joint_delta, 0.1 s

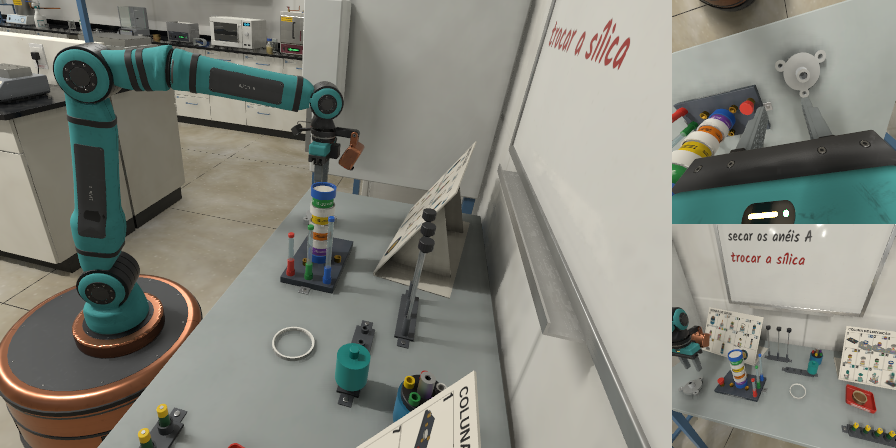R joints -17 3 96 0 81 21, 657 183 148, 0 0 -100, 7 100 0, 48. Camera 855 -831 588, -12 87 -49, 98 18 7

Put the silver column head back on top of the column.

R470507541498450531500
